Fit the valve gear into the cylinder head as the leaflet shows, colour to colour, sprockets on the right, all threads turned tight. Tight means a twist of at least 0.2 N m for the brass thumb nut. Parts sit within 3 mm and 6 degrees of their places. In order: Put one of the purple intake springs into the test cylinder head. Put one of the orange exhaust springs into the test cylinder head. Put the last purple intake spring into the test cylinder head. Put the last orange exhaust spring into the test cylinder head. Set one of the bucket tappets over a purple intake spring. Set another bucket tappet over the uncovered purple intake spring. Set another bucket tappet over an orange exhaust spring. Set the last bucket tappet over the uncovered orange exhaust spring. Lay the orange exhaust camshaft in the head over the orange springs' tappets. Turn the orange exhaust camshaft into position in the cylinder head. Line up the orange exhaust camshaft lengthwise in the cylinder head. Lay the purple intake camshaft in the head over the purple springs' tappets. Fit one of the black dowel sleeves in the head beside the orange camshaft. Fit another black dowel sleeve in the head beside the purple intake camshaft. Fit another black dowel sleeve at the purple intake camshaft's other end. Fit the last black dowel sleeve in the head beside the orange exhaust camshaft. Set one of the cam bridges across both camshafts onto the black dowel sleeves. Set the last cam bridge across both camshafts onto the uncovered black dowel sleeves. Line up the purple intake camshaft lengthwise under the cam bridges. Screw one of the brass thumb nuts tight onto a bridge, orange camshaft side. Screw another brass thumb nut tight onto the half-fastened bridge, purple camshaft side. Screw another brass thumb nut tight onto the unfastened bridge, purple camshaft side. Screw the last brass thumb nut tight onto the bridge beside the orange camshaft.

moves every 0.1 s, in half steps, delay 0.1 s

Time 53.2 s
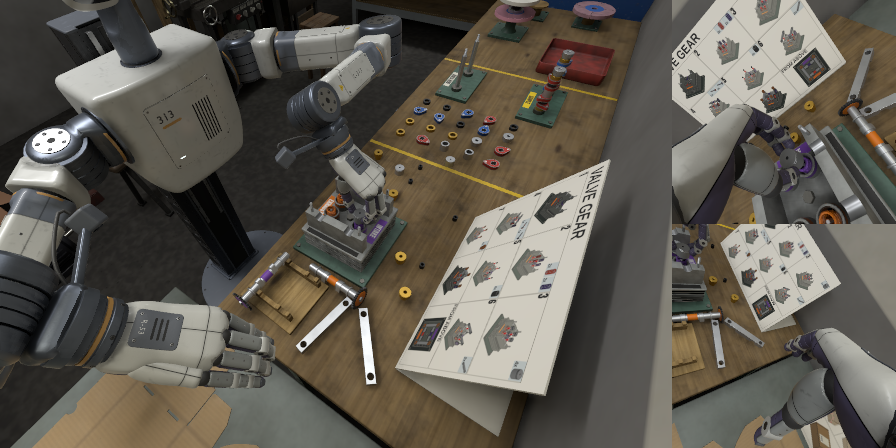C554 R458602277500600500600500505096t515488623i521606624m504606625r487607622l472604602e372606279 L504630351500600500421500561020t515471625i524436625m507436625r490458557l478459553e522588441

hold
hold
hold
L504502500
L505506502
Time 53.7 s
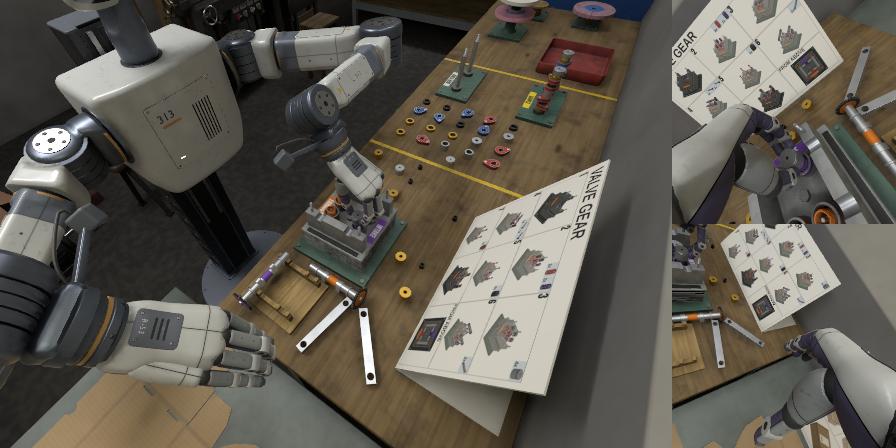C554 R458602277500600500600500505096t515488623i521606624m504606625r487607622l472604602e372606279 L504631351500600500421500561020t515471625i524436625m507436625r490458557l478459553e522589441

L504514503
L503520501
L500526500
L500526500e500506500
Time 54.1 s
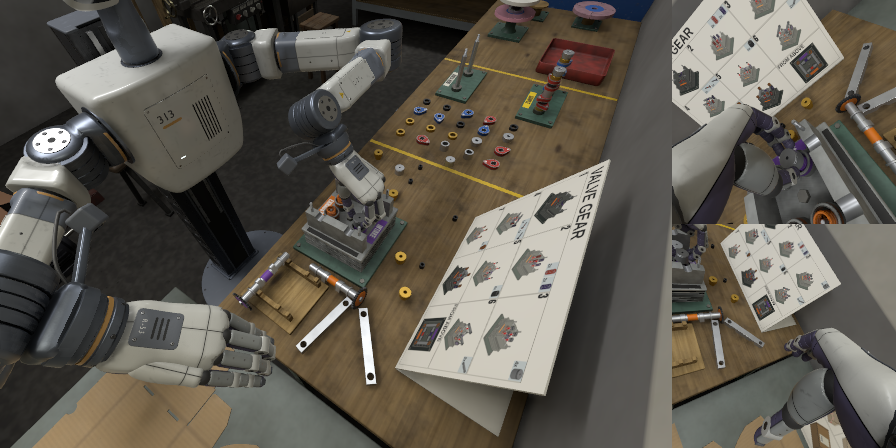C554 R458602277500600500600500505096t515488623i521606624m504606625r487607622l472604602e372606279 L505634351500600500421500561020t515471625i524436625m507436625r490458557l478459553e522590442

L500518500
hold
hold
hold
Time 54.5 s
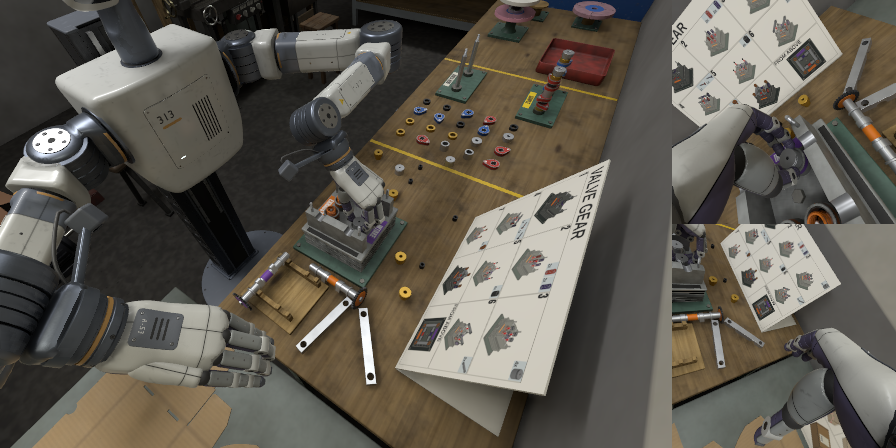C554 R458602277500600500600500505096t515488623i521606624m504606625r487607622l472604602e372606279 L505637351500600500421500561020t515471625i524436625m507436625r490458557l478459553e522591442

hold
hold
Lt500496499i500502499m500501499
Lt500501500i500501500m500501500
Lt500502500i500498500m500498500
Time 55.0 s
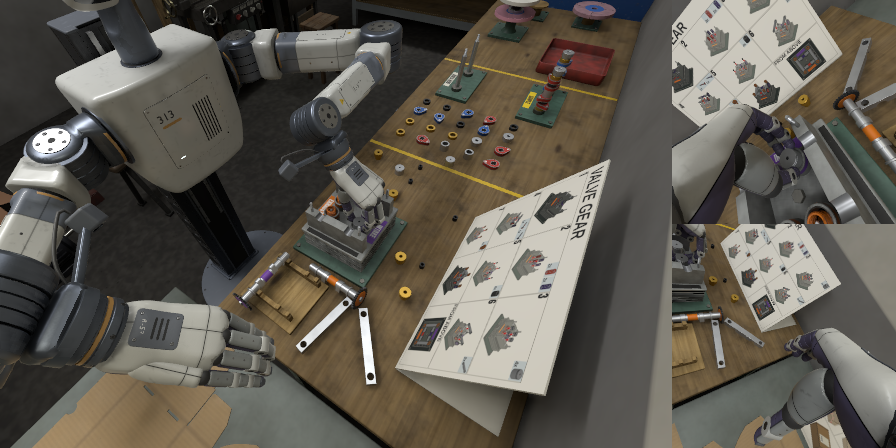C554 R458602277500600500600500505096t515488623i521606624m504606625r487607622l472604602e372606279 L505637351500600500421500561020t515472625i524436625m507436625r490458557l478459553e522591442

Lt500504500i500495500m500496500
Lt500505500i500494500m500493500r500500502l500500501
Lt500504500m500495500r500500503
Lt500502500r500501504l501503503
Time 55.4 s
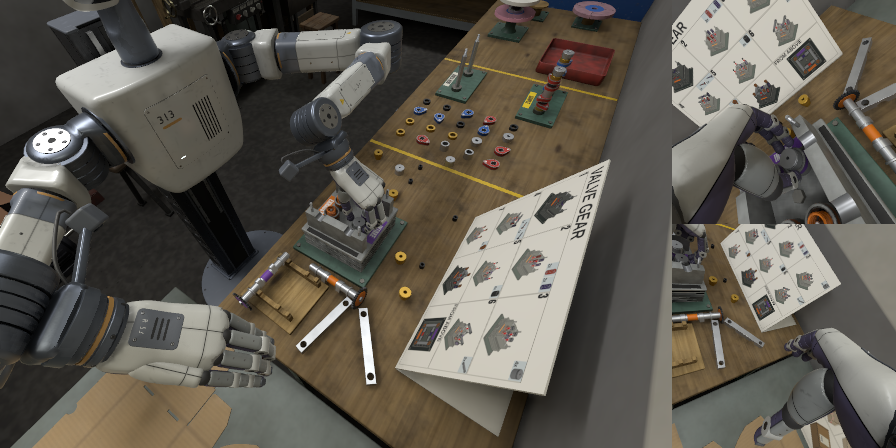C554 R458602277500600500600500505096t515488623i521606624m504606625r487607622l472604602e372606279 L505637351500600500421500561030t515476625i524431625m507431625r490458558l478459553e522591442

Lr500500504l501502504
L504486505l500500503
L512464512t500499500r500500502l500500503
L527442527t500501500i500498500m500498500r500500502
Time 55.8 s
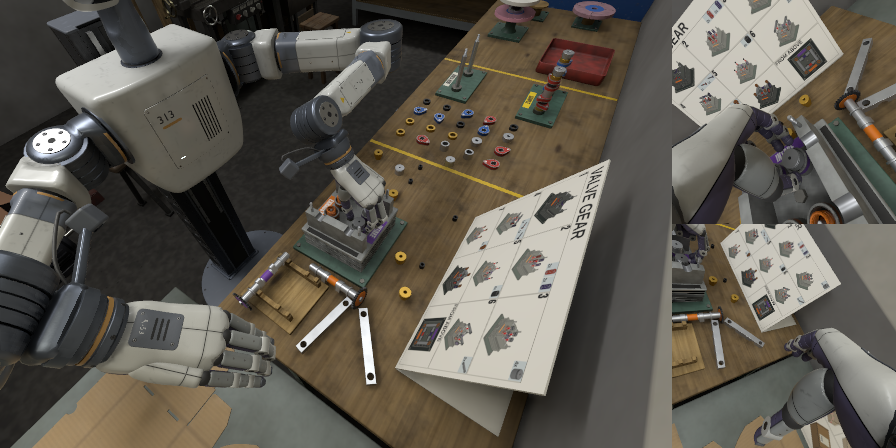C554 R458602277500600500600500505096t515488623i521606624m504606625r487607622l472604602e372606279 L505635352500600500421500561033t515478625i524429625m507430625r490458563l478460557e522591442

L542430544l500500502
L555434558r500501501l501500501
L566446568r500501501e496482584
L574466573e494494592
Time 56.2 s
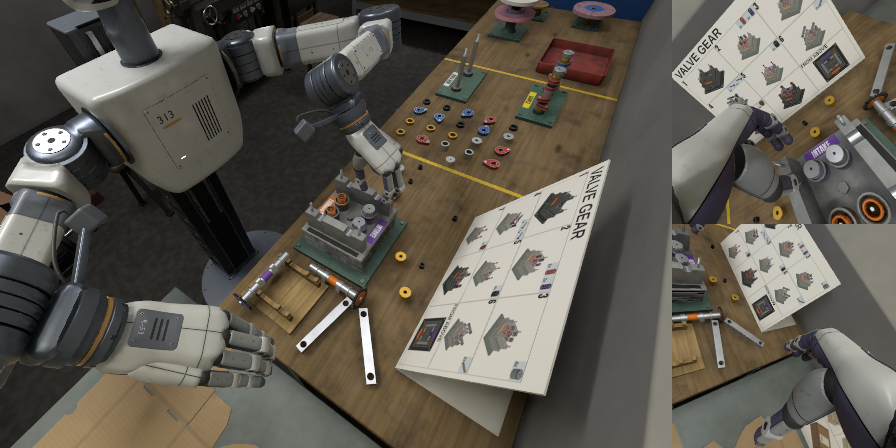C554 R458602277500600500600500505096t515488623i521606624m504606625r487607622l472604602e372606279 L515622361500600500421500561035t515478625i524428625m507428625r490459565l479461559e522587453

L578484578r500501501e489504592
L580496581
L578500582
L577502580
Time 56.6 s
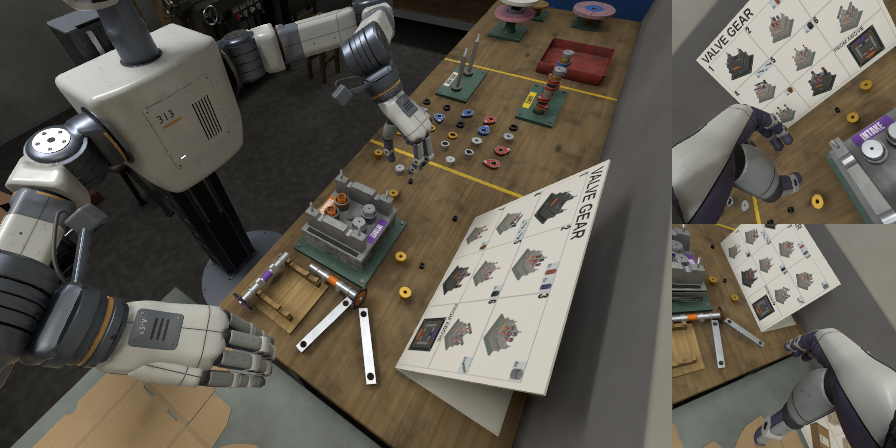C554 R458602277500600500600500505096t515488623i521606624m504606625r487607622l472604602e372605279 L530619377500600500421500561036t515478625i524428625m507428625r490460566l479461559e520587472

L579506579
L576516579
L575528577
L571544572e472512556
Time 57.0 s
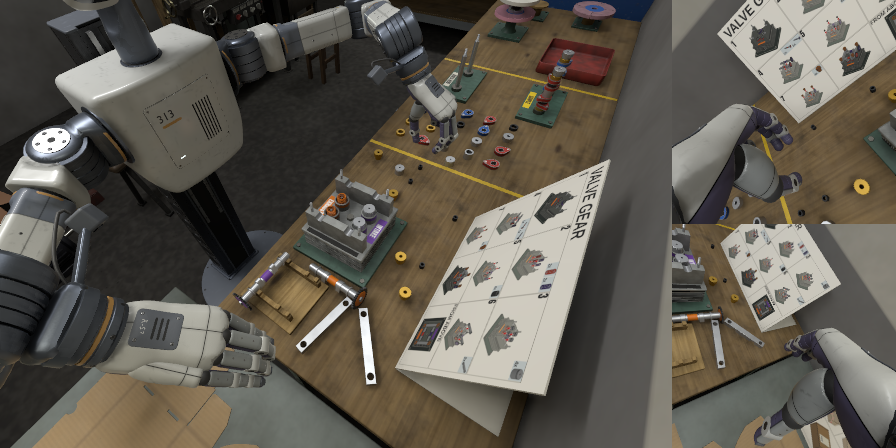C554 R458602277500600500600500505096t515488623i521606624m504606625r487607622l472604602e372605279 L546621394500600500421500561036t515478625i524428625m507428625r490460566l479461559e515591487

L566558568
L562566563
L558572561
L558574561
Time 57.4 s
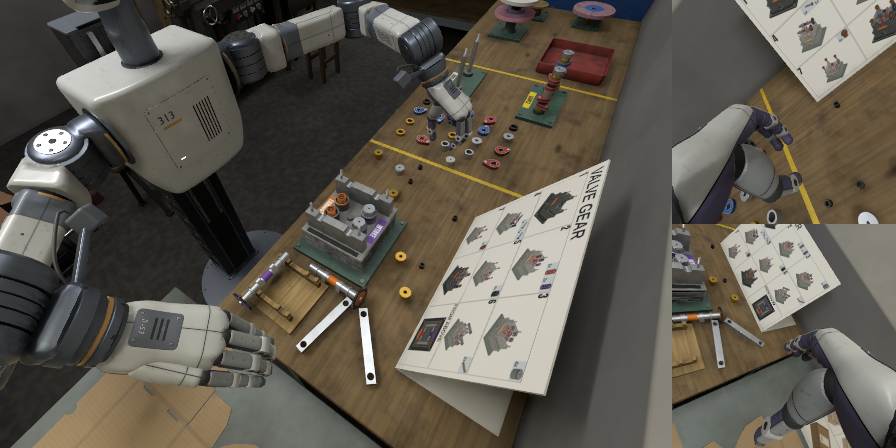C554 R458602277500600500600500505096t515488623i521606624m504606625r487607622l472604602e372606279 L560633407500600500421500561036t515478625i524428625m507428625r490460566l479461559e510594498

L558572561
L550568551
L532560533
L517542516
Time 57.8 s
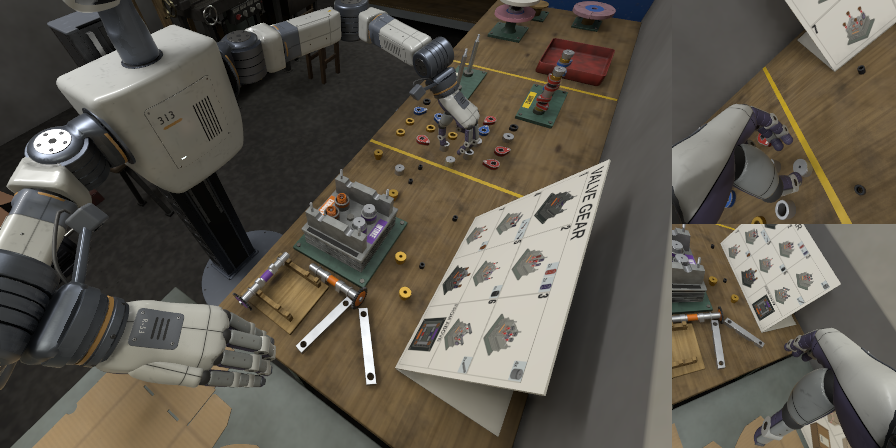C554 R458602277500600500600500505096t515488623i521606624m504606625r487607622l472604602e372606279 L571647418500600500421500561036t515478625i524428625m507428625r490460566l479461559e507598503

L504520505
L500506500
hold
hold
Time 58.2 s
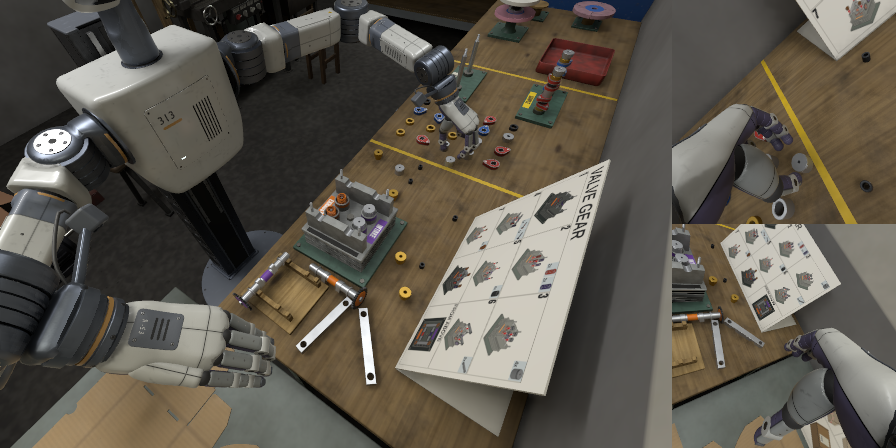C554 R458602277500600500600500505096t515488623i521606624m504606625r487607622l472604602e372606279 L572651420500600500421500561036t515478625i524428625m507428625r490460566l479461559e506599503

L502516499
L501532497
L501540497
L502536499
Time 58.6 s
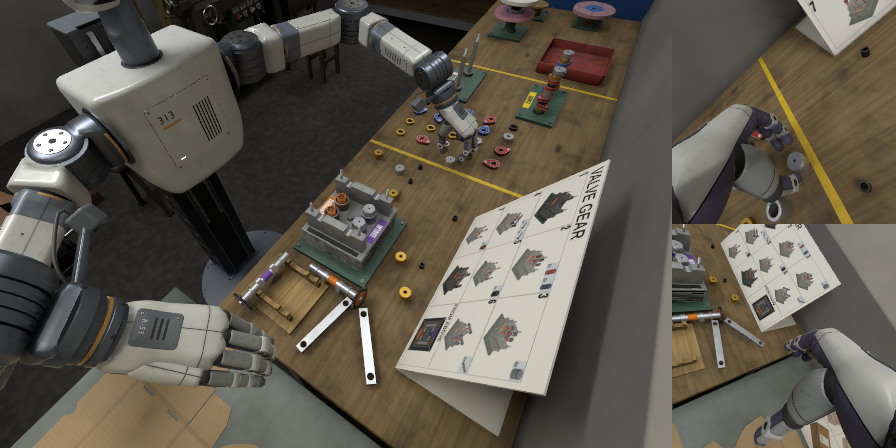C554 R458602277500600500600500505096t515488623i521606624m504606625r487607622l472604602e372606279 L572656419500600500421500561036t515478625i524428625m507428625r490460566l479461559e506600503

L500522500
hold
hold
Lt500494500i500505500m500505500
hold
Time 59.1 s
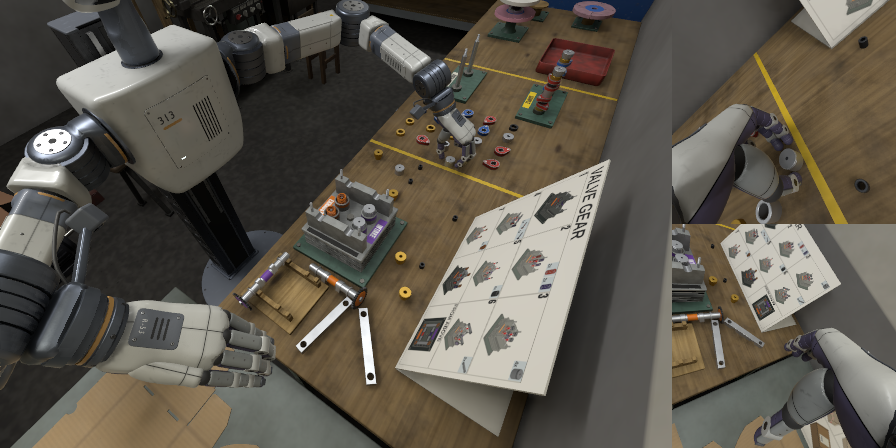C554 R458602277500600500600500505096t515488623i521606624m504606625r487607622l472604602e372606279 L572659419500600500421500561036t515478625i524428625m507428625r490460566l479461559e507601502

Lt500494500i500505500m500505500
Lt500495500i500505500m500505500
Lt500495500i500505500m500505500
Lt500495500i500505500m500505500
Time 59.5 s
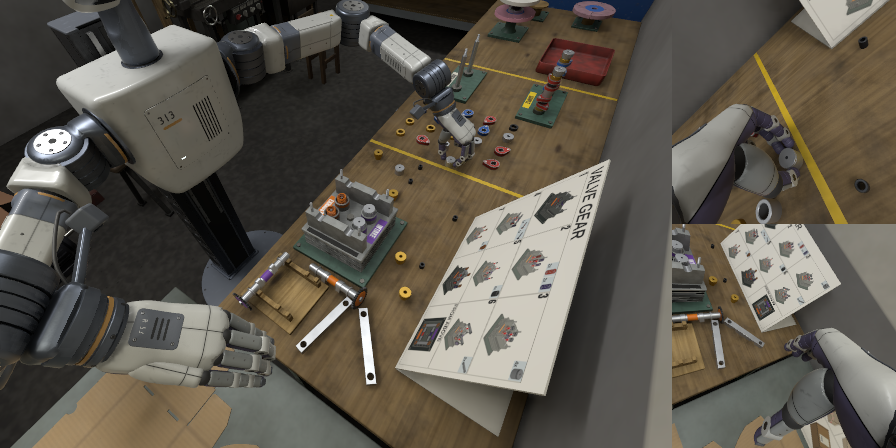C554 R458602277500600500600500505096t515488623i521606624m504606625r487607622l472604602e372606279 L572659419500600500421500561023t515472625i524434625m507434625r490460566l479461559e507601502

Lt500497499i499502500m500501500
Lt501492498i499503499m499502499r500500498l500500499
L499496498t501491497m499503498r500500497l500500497
L488474493t501490497i499505498m500505498
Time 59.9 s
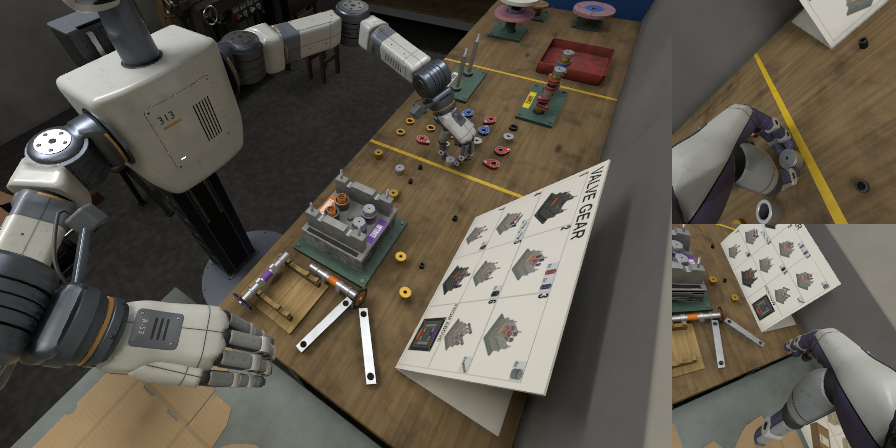C554 R458602277500600500600500505096t515488623i521606624m504606625r487607622l472604602e372606279 L572659419500600500421500561021t515471625i524435626m507435626r490460566l479461559e507601502

L473448482r500500497l501500497
L454426469r500500497e499482503
L439416461t500491498l500500498e502478499
L432412455r500500497l500500498e506480495
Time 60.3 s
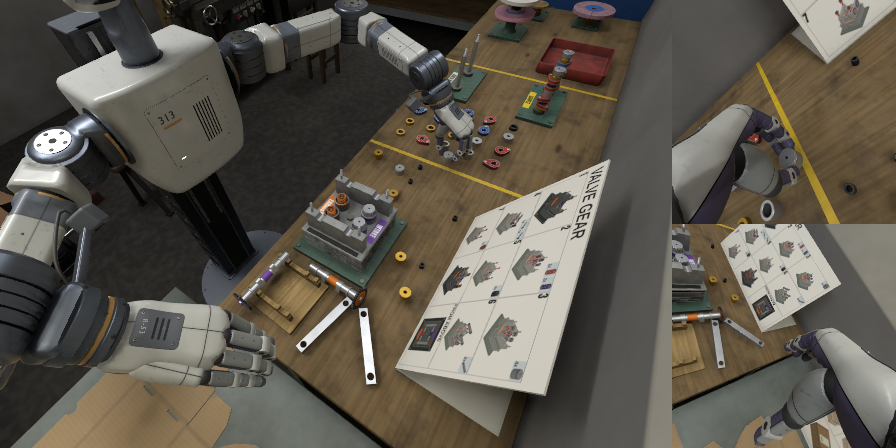C554 R458602277500600500600500505096t515488623i521606624m504606625r487607622l472604602e372606279 L567650416500600500421500561019t515470624i524436625m507436625r491460562l479461555e506599503

L431414454e510484484
L430418452e515484480
L424422450r499499499l500499499e519482471
L416438445e521478465
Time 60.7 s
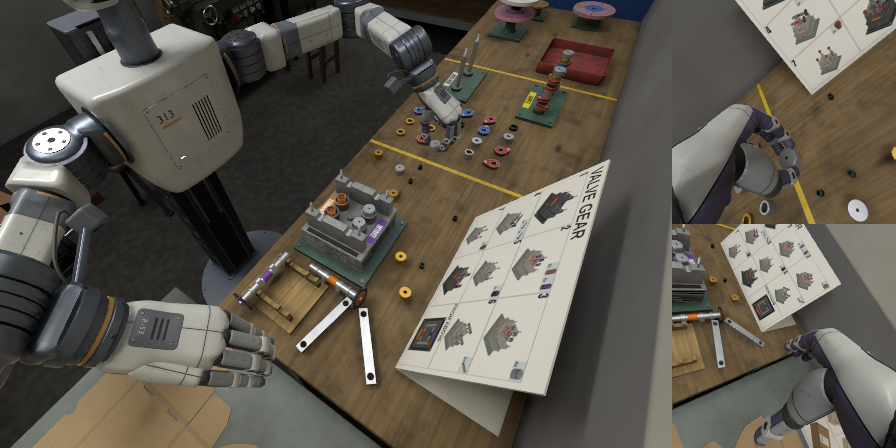C554 R458602277500600500600500505096t515488623i521606624m504606625r487607622l472604602e372606279 L553632407501600500421501561020t515470625i524436625m507436625r491460559l479461553e508595501

L408456440
L405478437r500498499l500499499
L403490434
L399498434
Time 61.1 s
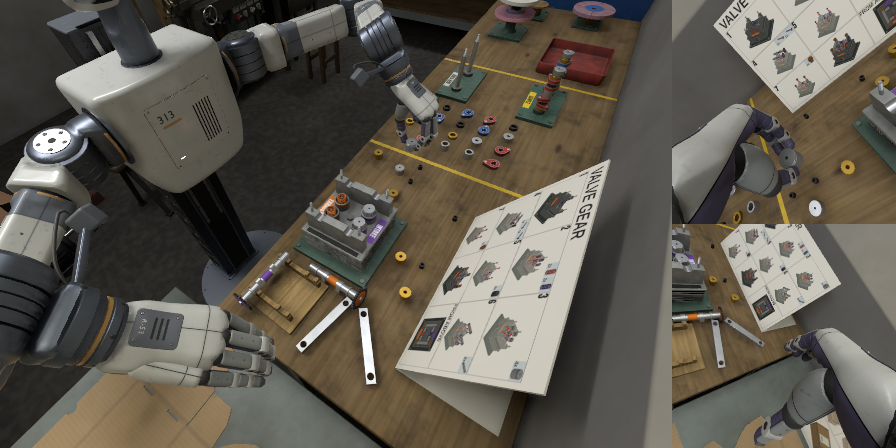C554 R458602277500600500600500505096t515488623i521606624m504606625r487607622l472604602e372606279 L535623395501600500421500561020t515470625i524436625m507436625r490459558l478459553e513591492

L400500435
L399500434e529478408
L401500435e522474396
L401504435e517474389
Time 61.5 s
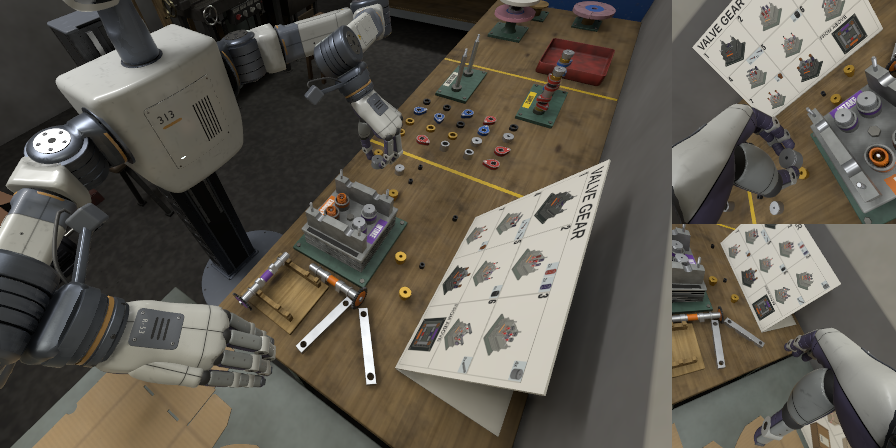C554 R458602277500600500600500505096t515488623i521606624m504606625r487607622l472604602e372606279 L514623382500600500421500561020t515470625i524436625m507436625r490458557l478459552e519588475

L408512440
L439532461
L474550484
L495542498
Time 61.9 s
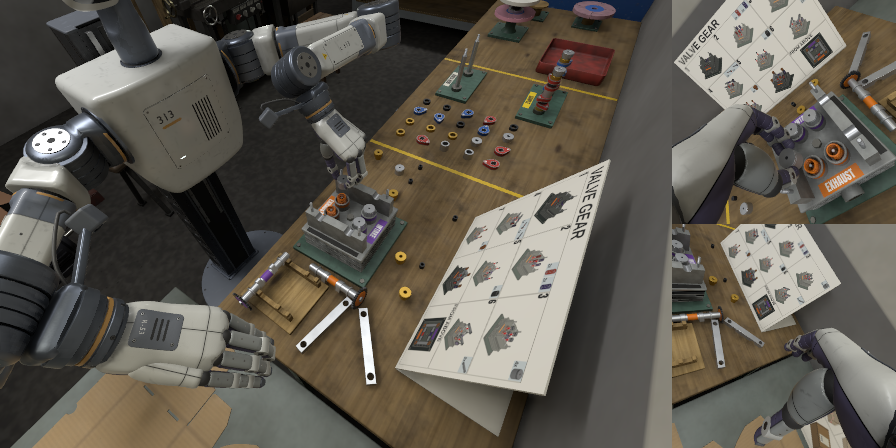C554 R458602277500600500600500505096t515488623i521606624m504606625r487607622l472604602e372606279 L496625370501600500421500561020t515470625i524436625m507436625r490458557l478459552e522585455

L501516502
hold
hold
hold
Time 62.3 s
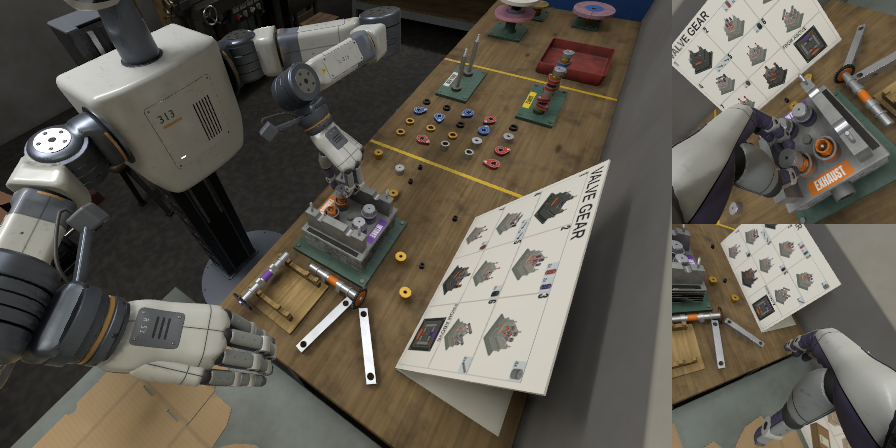C554 R458602277500600500600500505096t515488623i521606624m504606625r487607622l472604602e372606279 L495631370500600500421500561020t515470625i524436625m507436625r490458557l478459552e522588454

hold
hold
L502504499
L502508499
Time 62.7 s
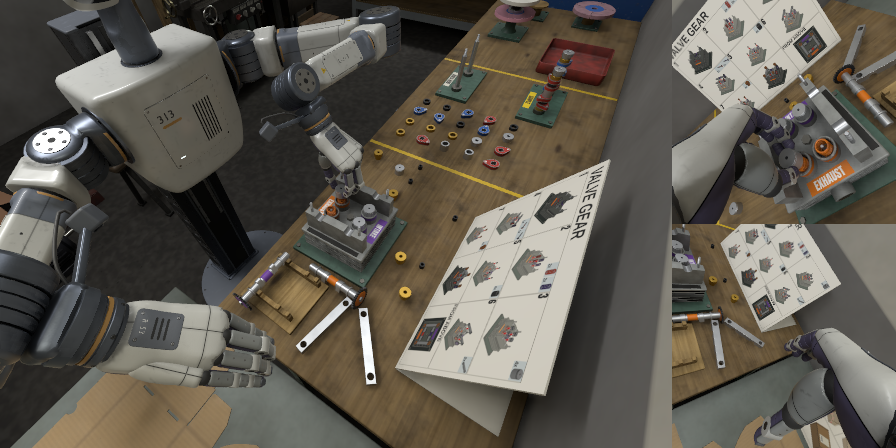C554 R458602277500600500600500505096t515488623i521606624m504606625r487607622l472604602e372606279 L495631370500600500421500561020t515470625i524436625m507436625r490458557l478459552e522588454

L501514502
L501520502
L500526500
L500526500
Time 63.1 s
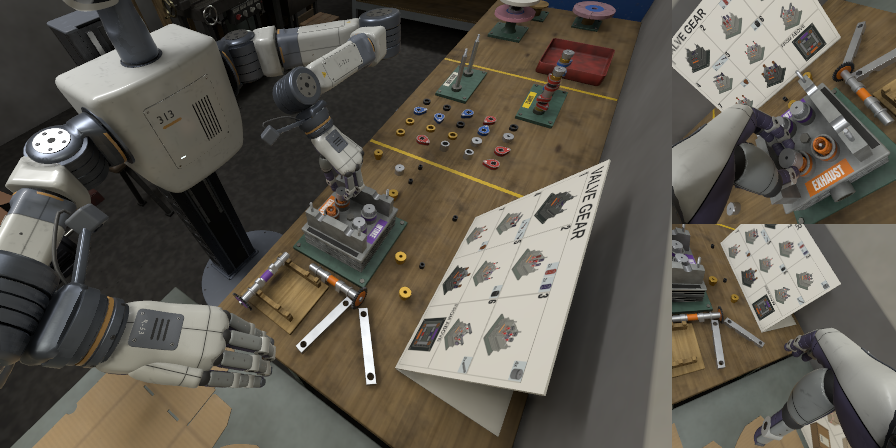C554 R458602277500600500600500505096t515488623i521606624m504606625r487607622l472604602e372606279 L496633370500600500421500561020t515470625i524436625m507436625r490458557l478459552e522590455

L500516500
hold
hold
hold
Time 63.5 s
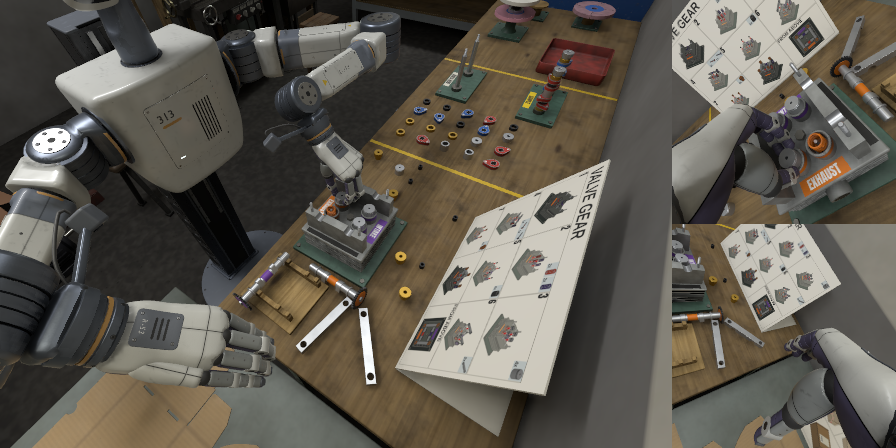C554 R458602277500600500600500505096t515488623i521606624m504606625r487607622l472604602e372606279 L496637370500600500421500561020t515471625i524436625m507436625r490458557l478459552e523592455

Lt500495499i500502500m500502499
Lt499500500i500501500m500501500
Lt500502500i500498500m500498500
Lt500504500i500496500m500496500
Lt501506500i500493500m500494500r500500502l500500502
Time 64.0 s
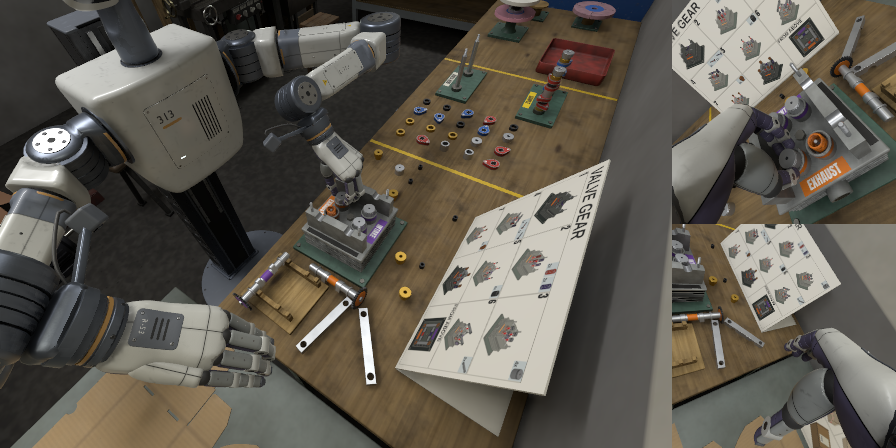C554 R458602277500600500600500505096t515488623i521606624m504606625r487607622l472604602e372606279 L496637370500600500421500561022t514472625i524435625m507435625r490458557l478459552e523592455

Li500496500r500500503
Lt500502500r500501504l501502505
Lr500500504
L500486500l500500503
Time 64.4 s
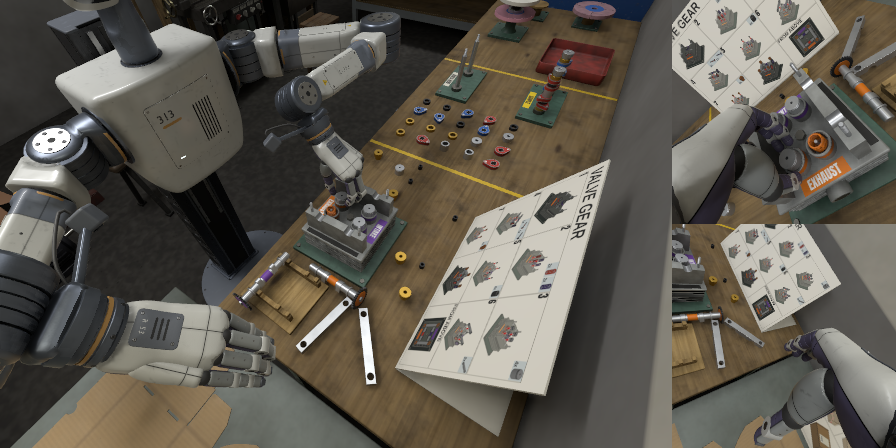C554 R458602277500600500600500505096t515488623i521606624m504606625r487607622l472604602e372606279 L496637370500600500421500561033t515477625i524430625m507429625r490458560l478459555e523592455

L500462500r500500502l500500502
L504434505t500502500i500498500m500498500r500500502l500500502
L511414513e493450517
L528422531r500501501
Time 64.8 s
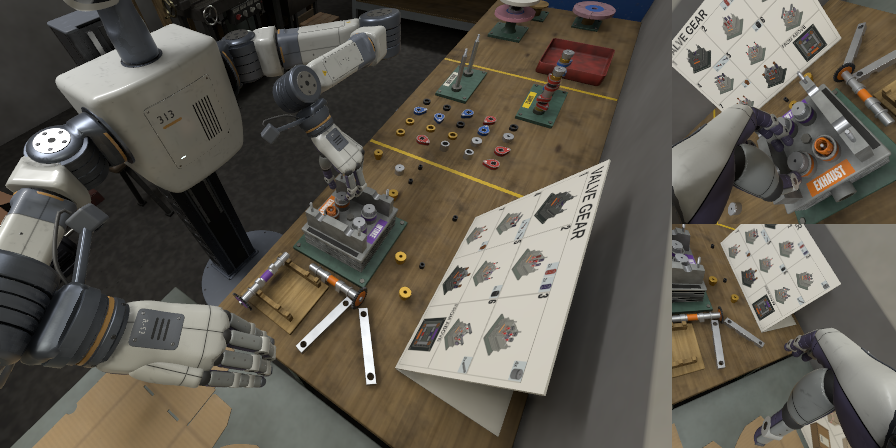C554 R458602277500600500600500505096t515488623i521606624m504606625r487607622l472604602e372606279 L496630370500600500421500561033t515477625i524429625m507429625r490458564l478460558e522589455

L552452557r500501501
L568484576
L574496584r500501501
L573504582
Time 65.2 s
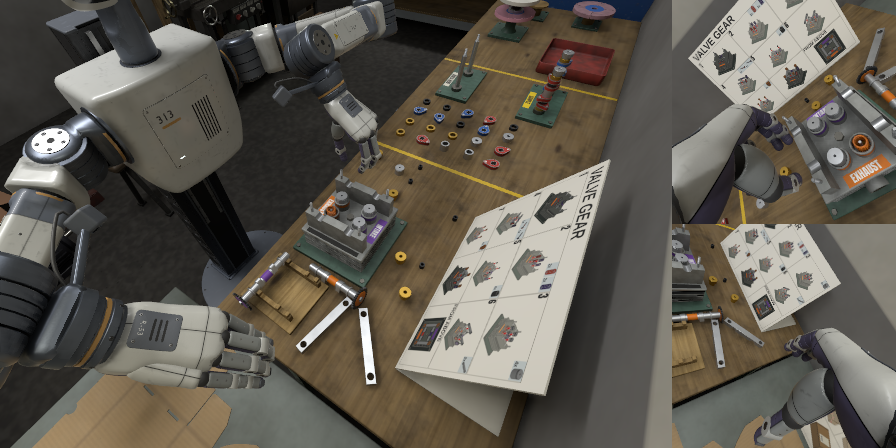C554 R458602277500600500600500505096t515488623i521606624m504606625r487607622l472604602e371606279 L505619380500600500421500561036t515479625i524428625m507427626r490459565l478461559e520585470

L572514579
L569530573
L565548569
L557566561
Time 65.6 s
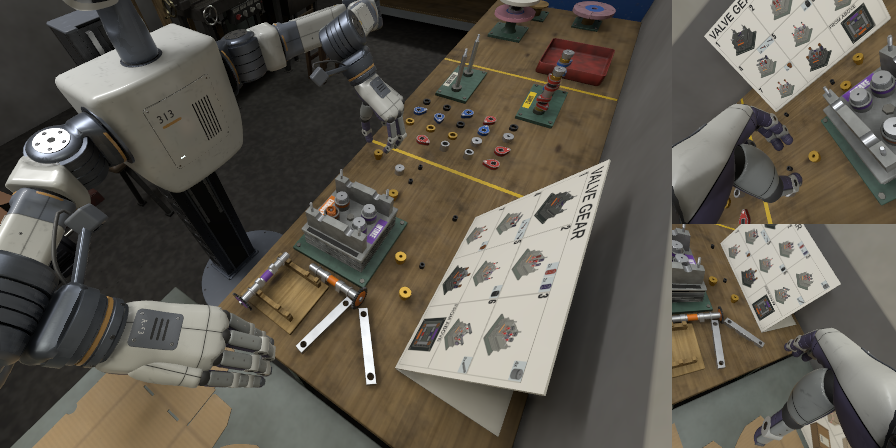C554 R458602277500600500600500505096t515488623i521606624m504606625r487607622l472604602e372606279 L520621396500600500421500561036t515479625i524428625m507427626r490460566l479461559e513591492

L549580554
L544586550
L541588547
L535578539
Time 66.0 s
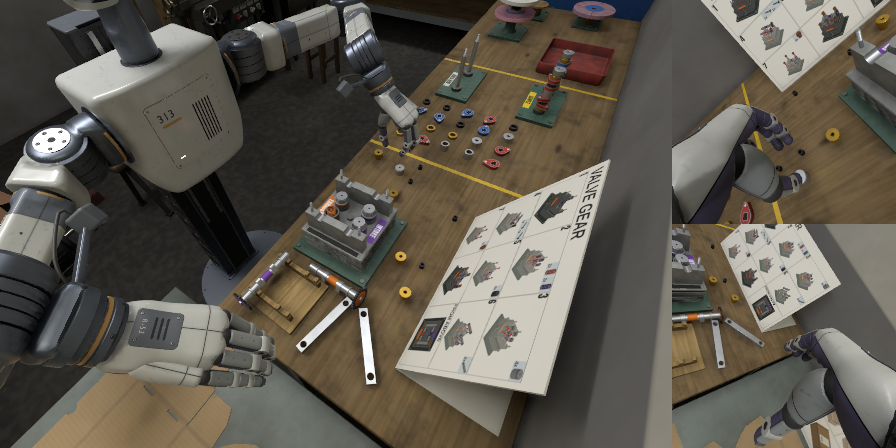C554 R458602277500600500600500505096t515488623i521606624m504606625r487607622l472604602e372606279 L531637408500600500421500561036t515479625i524428625m507427626r490460566l479461559e504596506

L523566524
L511544513
L504520503
L500504500
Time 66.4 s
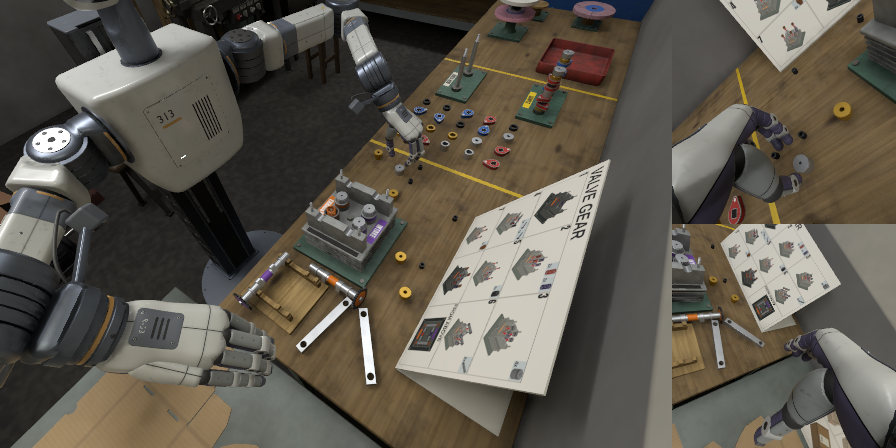C554 R458602277500600500600500505096t515488623i521606624m504606625r487607622l472604602e372605279 L536651414500600500421500561036t515479625i524428625m507427626r490460566l479461559e500598511

hold
hold
L500518500
L502536499
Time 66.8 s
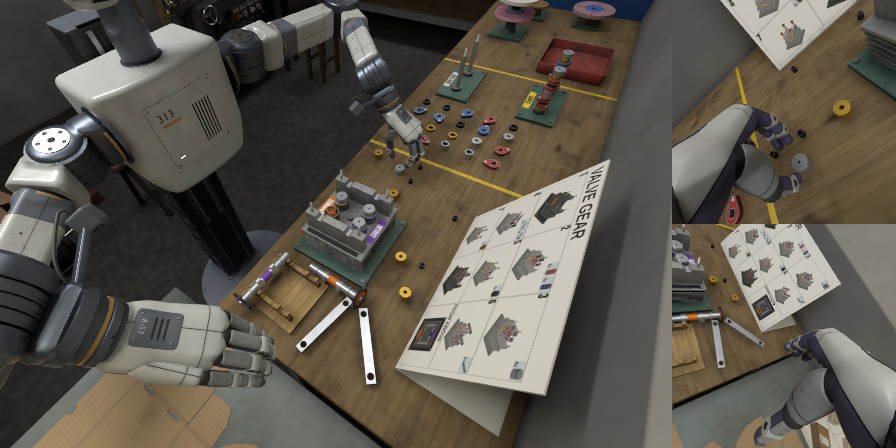C554 R458602277500600500600500505096t515488623i521606624m504606625r487607622l472604602e372605279 L536651414500600500421500561036t515479625i524428625m507427626r490460566l479461559e500598511

L501544497
L501536497
L500522500
hold
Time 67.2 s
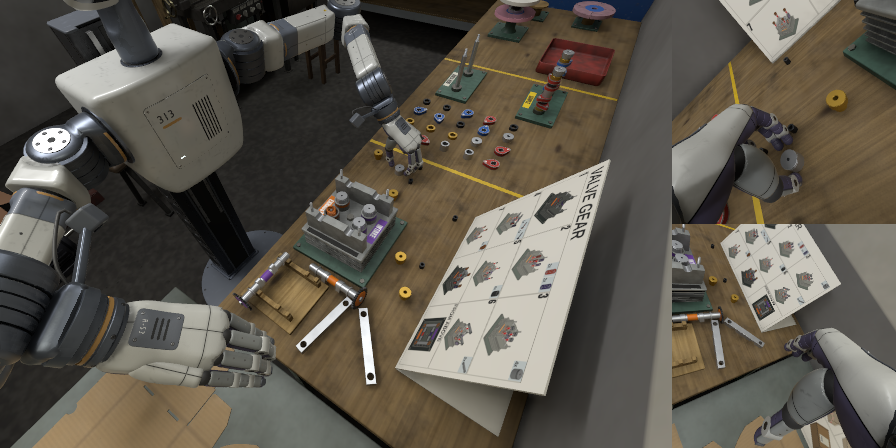C554 R458602277500600500600500505096t515488623i521606624m504606625r487607622l472604602e372605279 L536659413500600500421500561036t515479625i524428625m507427626r490460566l479461559e501600510

hold
Lt500494500i500505500m499506500
hold
Lt500494500i500505500m500506500
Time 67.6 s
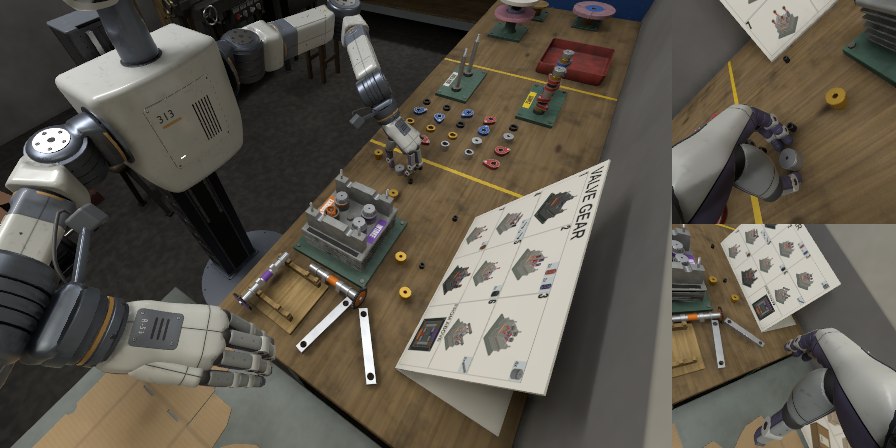C554 R458602277500600500600500505096t515488623i521606624m504606625r487607622l472604602e372605279 L536660414500600500421500561031t515476625i524430626m506430626r490460566l479461559e501600510

Lt500494500i500506500m500506500
Lt500494500i500505500m500506500
Lt500495500i500506500m500506500
Lt500496498i499502499m500502499
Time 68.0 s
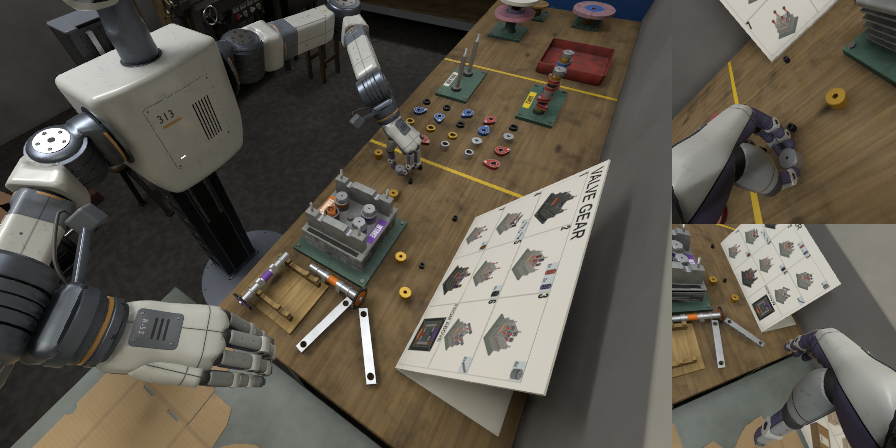C554 R458602277500600500600500505096t515488623i521606624m504606625r487607622l472604602e372605279 L536659414500600500421500561021t515472625i524435626m506436626r490460566l479461559e501600510

Lt501491497i499503499m500503498r500500498l500500498
L497496499t501490497r500500497
L492474493i499505499m500504498r500500497l501500497
L485448483r500500497
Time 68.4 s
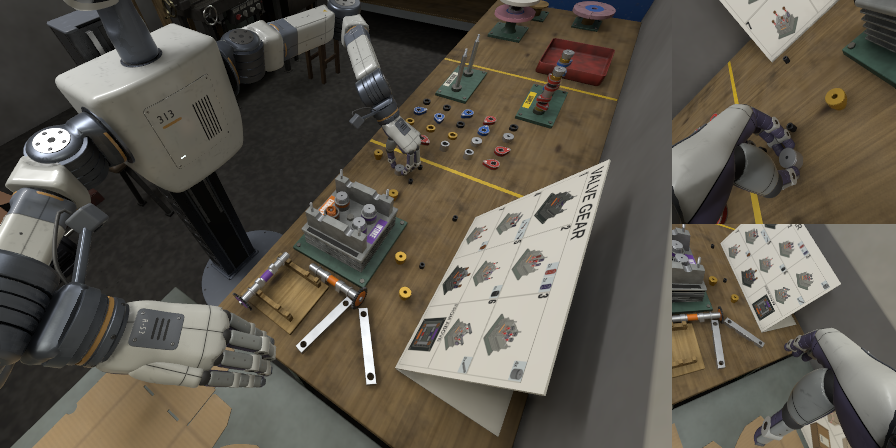C554 R458602277500600500600500505096t515488623i521606624m504606625r487607622l472604602e372605279 L536659414500600500421500561020t515471624i524435626m506436626r490460564l478460558e501600510

L473424468r500500497l501499498e519486480
L464412458r500500497l500500498e529482468
L459406453e535480458
L459408453r500499498l500500498e534480452
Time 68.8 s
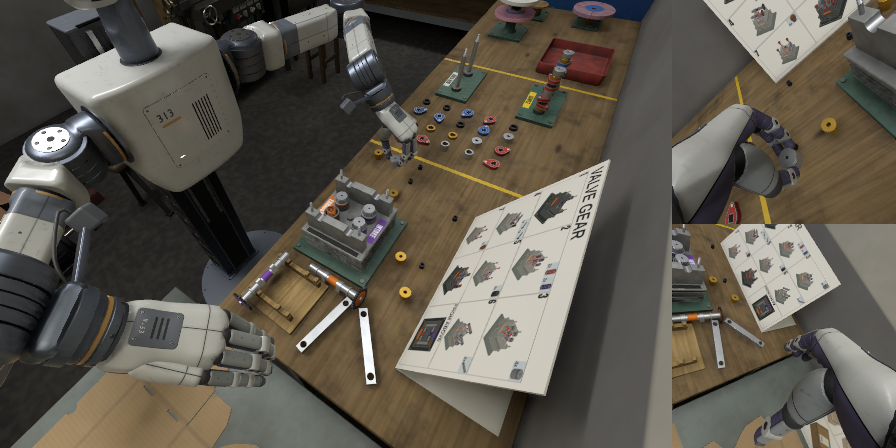C554 R458602277500600500600500505096t515488623i521606624m504606625r487607622l472604602e371605279 L530643407500600500421500561019t515471624i524436626m506437625r490460560l479460555e504597506

L456408450e538476441
L451414446e541470429
L444430436r499499499l500499499e543466415
L437448426e543466401
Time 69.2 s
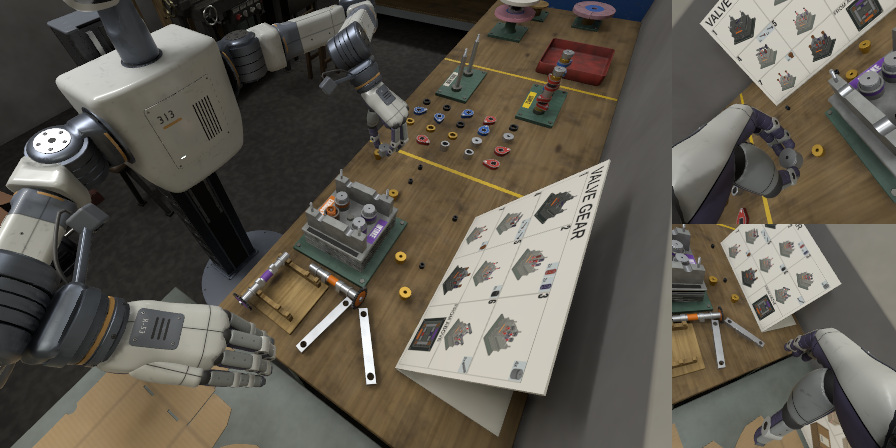C554 R458602277500600500600500505096t515488623i521606624m504606625r487607622l472604602e372606279 L520625396500600500421500561019t515471624i524436626m506437625r490459559l479460553e511593495

L429472419e540470391
L426490416r500499499e533474381
L425500414e525474379
L427506415
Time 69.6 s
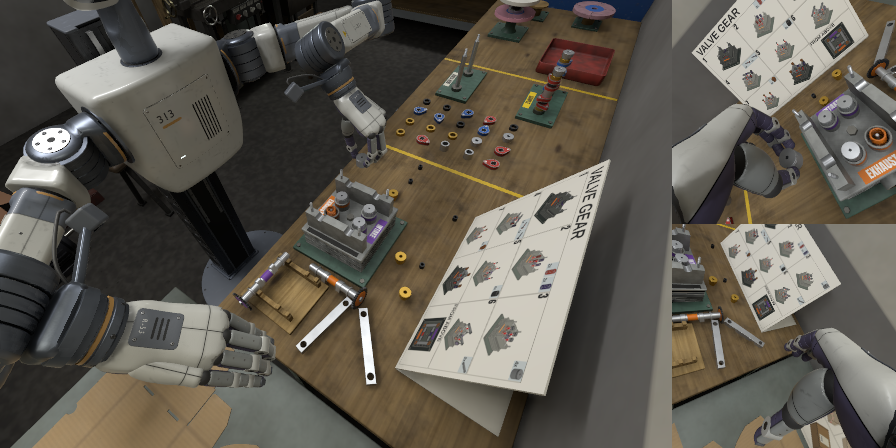C554 R458602277500600500600500505096t515488623i521606624m504606625r487607622l472604602e372605279 L506620380500600500421500561019t515471624i524436626m506437625r490458558l478459552e520586473

L430524421
L436544429
L452552448
L471546468
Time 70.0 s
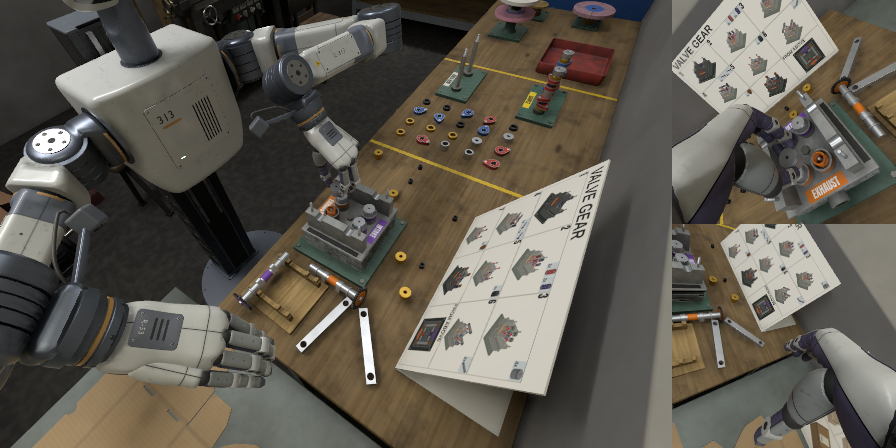C554 R458602277500600500600500505096t515488623i521606624m504606625r487607622l472604602e372606279 L492626364500600500421500561019t515471624i524436626m506437625r490458558l478459552e522585449

L486528485
L496512495
hold
hold
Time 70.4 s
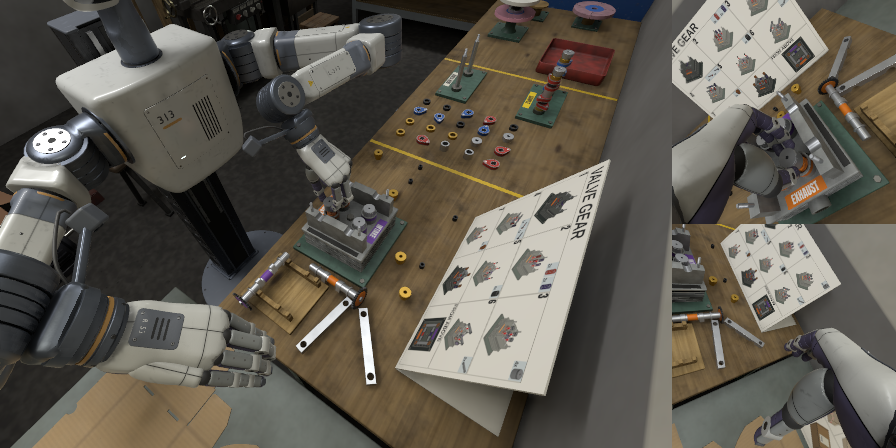C554 R458602277500600500600500505096t515488623i521606624m504606625r487607622l472604602e372606279 L489631361500600500421500561019t515471624i524436626m506437625r490458558l478459552e521588442

hold
L501508502498500501500
L501518502
L503526501497500499500
L502530499
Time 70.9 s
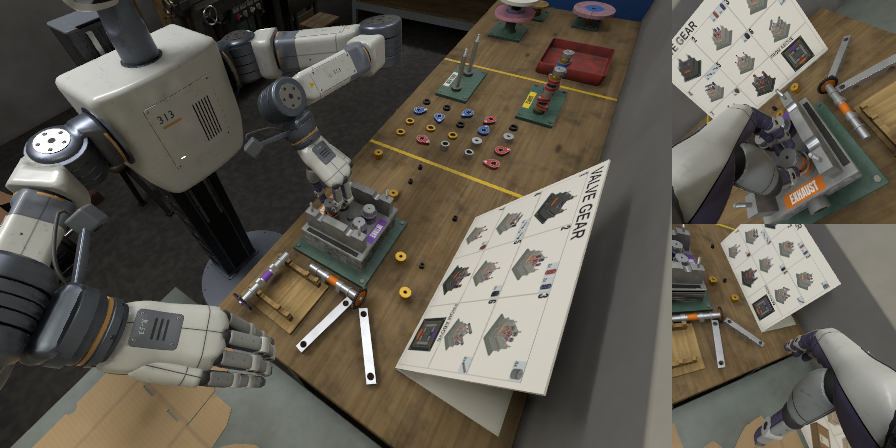C554 R458602277500600500600500505096t515488623i521606624m504606625r487607622l472604602e372606279 L489633361500600499421500561019t515471624i524436626m506437625r490458558l478459552e522589442

L500520500
hold
L500500500
hold
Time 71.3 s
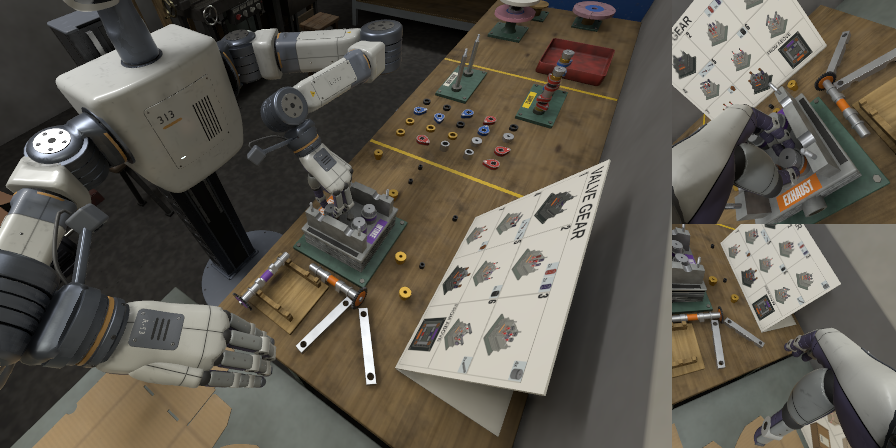C554 R458602277500600500600500505096t515488623i521606624m504606625r487607622l472604602e372606279 L490637361500600499421501561019t515471624i524436626m506437625r490458558l478459552e522591443

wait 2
Ri501500500r500492501l500499501
Ri502500500m501500500r500462496l502480507
Ri502500500m502500500r502437471l505448498
Rm502500500r502447450l507438471
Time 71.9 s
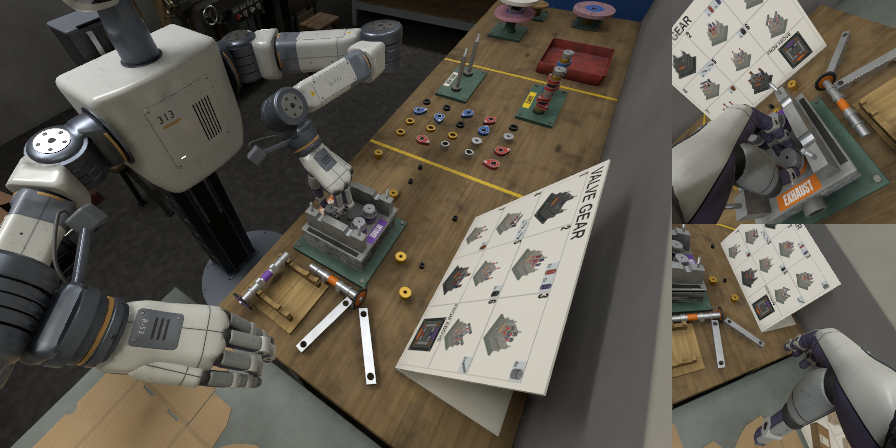C554 R458602277500600500600500505096t515488623i522605624m505606625r487580621l473592608e372606279 L490637361500600499421501561019t515471624i524436626m506437625r490458558l478459552e522591443

Rr502474452l505459452
Rr501496473l502486462
Rl500500483
hold
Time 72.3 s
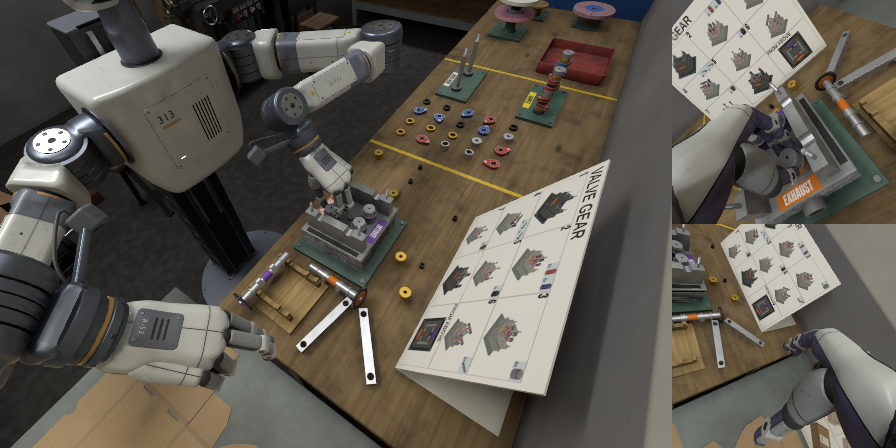C554 R458602277500600500600500505096t515488623i523606624m506606625r490540569l479538565e372606279 L490637361500600499421501561019t515471624i524436626m506437625r490458558l478459552e522591443

R508500512499496498500t500511501i501485501m500488500r500500499l501501498 Lt500496499i500503499m500502499
R519500535497490495500t500512501r500500499 Lt500499500i500501500m500501500
R534500561498482492500t500514501i500487500m500488500 Lt500502500i500498500m500498500
R546500580499474489500t500512500i500489500m500488500l500500499 Lt500504500i500495500m500495500
